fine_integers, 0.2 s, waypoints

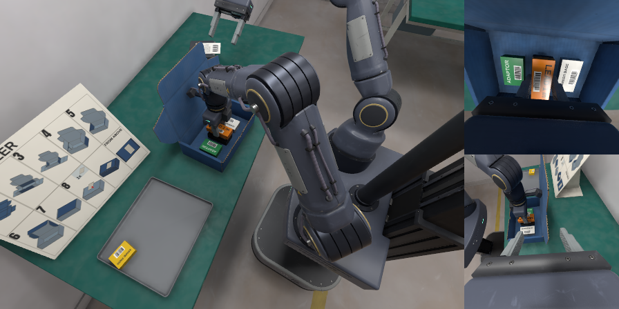R 587 -182 270, -1 77 -64, 100 1 0, 75. L 494 12 57, -1 0 -100, 4 -100 0, 38. Base. Camera 201 404 711, 26 -43 -87, -86 -51 -1
58682,-18240,27050,-16849,-17116,-7937,7541,49431,1228,5662,-31370,-584,110,3820,0,0,0

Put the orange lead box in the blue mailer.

58676,-18243,27055,-16852,-17123,-7930,7540,49496,1234,4528,-31415,-583,-64,5220,19,13,-5
